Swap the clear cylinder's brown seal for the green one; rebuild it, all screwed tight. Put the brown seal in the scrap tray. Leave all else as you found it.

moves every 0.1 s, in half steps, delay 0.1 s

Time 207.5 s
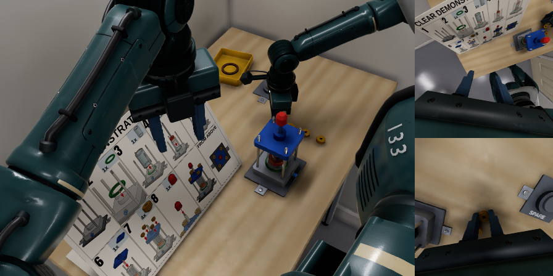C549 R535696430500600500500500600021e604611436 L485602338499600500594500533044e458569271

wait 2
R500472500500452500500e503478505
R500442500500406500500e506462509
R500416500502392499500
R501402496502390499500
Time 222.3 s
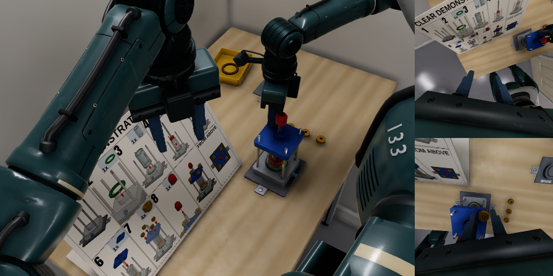C549 R528663403500600500518500598028e595603437 L485602338499600500594500533044e458569271

R500500500502384499500
R500500500500386500500
R500500500500386500500
R500500500502386499500e496486501
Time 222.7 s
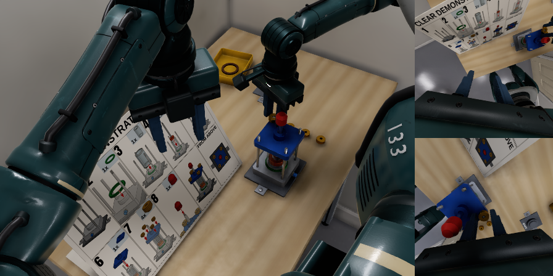C549 R528663403500600500435500576028e594601437 L485602338499600500594500533044e458569271

R500500500502384499500
R499500498500384500500
R500500500500386500500
R501500502502386499500e498492501
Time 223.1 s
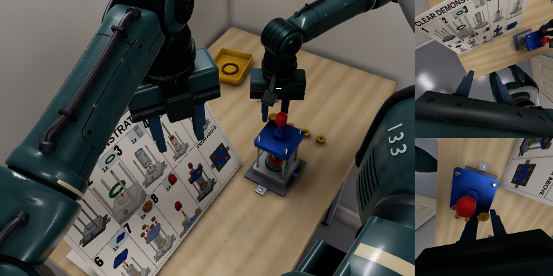C549 R528663402500600500401500487028e594599437 L485602338499600500594500533044e458569270

R500500500502386499500
R499500498500384500500
R500498500500384500500e498486501
R501500502500386500500
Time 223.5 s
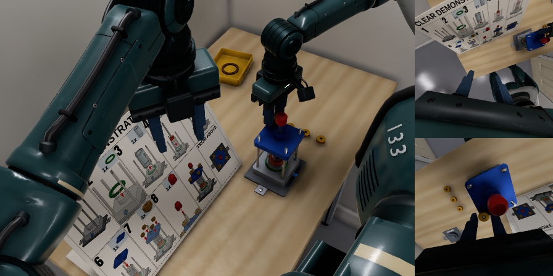C549 R528663402500600500447500415028e594597438 L485602338499600500594500533044e458569271

R500500500500386500500
R500500500500394500500
R500500500500434500500
R500500500500476500500
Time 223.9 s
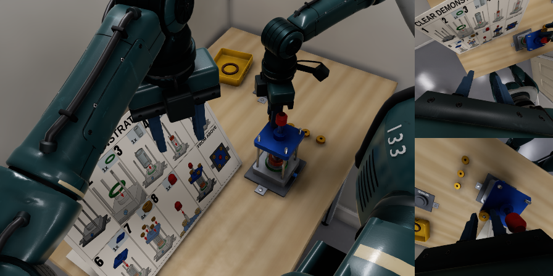C549 R528663403500600500523500403028e594596438 L485602338499600500594500533044e459569271

hold
hold
R500500500500506500472
R500500500500516500500
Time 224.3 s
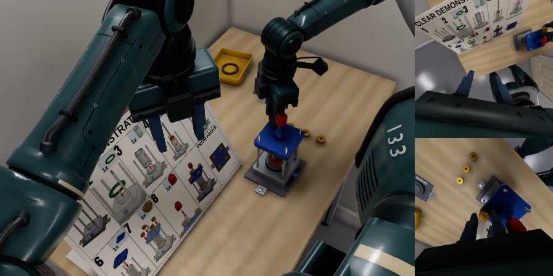C549 R528663403500600500528500404028e594596438 L485602338499600500594500533044e459569271

R500500500500550500500
R500500500500586500500e500500500
R500500500500606500500
R500500500500614500500
